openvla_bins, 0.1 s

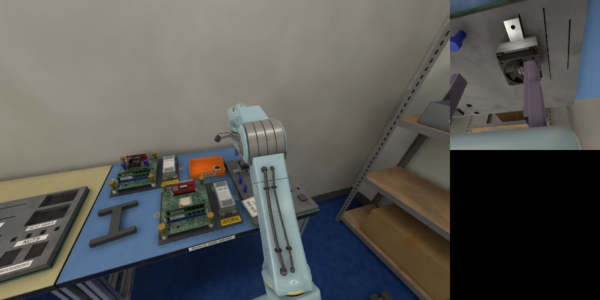R 58 18 781, 0 85 53, -28 -51 82, 67. Camera 527, 0 -85 -53

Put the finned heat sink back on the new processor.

134 129 135 128 128 128 238
